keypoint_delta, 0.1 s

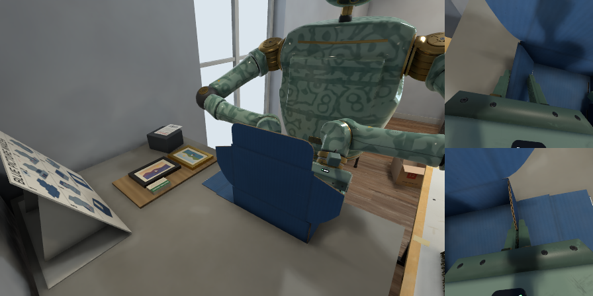R 53 451 554, -38 82 -43, -77 -2 64, 3. L 212 421 416, -38 80 -46, -77 1 64, 36. Base. Camera 474, -3 48 88, 100 5 0

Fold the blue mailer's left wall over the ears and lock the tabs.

R502504498493499504500499499 L505517500499497495492497501 B500500500
